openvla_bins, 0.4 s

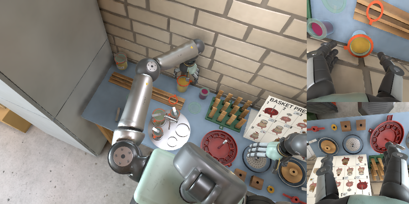R 499 243 1007, 1 42 91, -91 -36 18, 126, tips 0 -75 145, 23 74 147, 0 74 147, -23 74 147. L 187 -145 1333, 1 41 91, -98 -16 8, 102, tips 0 61 145, 23 -58 147, 0 -58 147, -23 -61 146. Base. Camera 1291, -1 -41 -91

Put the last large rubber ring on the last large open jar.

128 128 128 128 128 128 255 128 128 128 128 128 128 128 128 128 128 128 128 131 135 126 128 128 128 199 128 127 128 128 128 127 128 128 127 128 130 128 128 128 128
